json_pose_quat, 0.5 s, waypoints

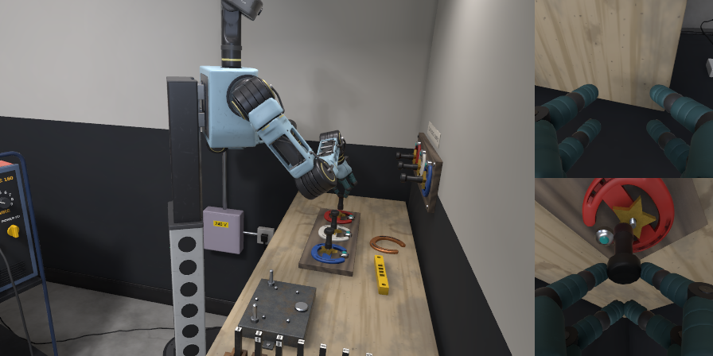R 479 -3 129, 40 16 -90, -38 93 0, 23, tips 19 -19 130, 19 20 131, -19 6 126, -19 -6 126. L 422 279 111, 39 5 -92, -81 50 -32, 44, tips 19 30 131, 19 -30 131, -19 -30 131, -19 30 131. Base. Camera -154 -1258 609, 24 92 -30, 97 -25 3
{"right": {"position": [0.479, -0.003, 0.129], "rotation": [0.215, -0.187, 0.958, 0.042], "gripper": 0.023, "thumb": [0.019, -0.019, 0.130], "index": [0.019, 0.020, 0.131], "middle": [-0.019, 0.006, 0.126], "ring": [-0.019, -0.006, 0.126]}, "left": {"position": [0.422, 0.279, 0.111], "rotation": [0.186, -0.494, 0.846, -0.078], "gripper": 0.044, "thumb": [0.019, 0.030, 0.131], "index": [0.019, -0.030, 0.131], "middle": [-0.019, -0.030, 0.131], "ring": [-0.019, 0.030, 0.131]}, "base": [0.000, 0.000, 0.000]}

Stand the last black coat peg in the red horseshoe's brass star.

{"right": {"position": [0.476, 0.008, 0.115], "rotation": [0.215, -0.186, 0.958, 0.047], "gripper": 0.008, "thumb": [0.019, -0.007, 0.126], "index": [0.019, 0.000, 0.124], "middle": [-0.019, 0.002, 0.124], "ring": [-0.019, -0.002, 0.124]}, "left": {"position": [0.422, 0.280, 0.111]}}
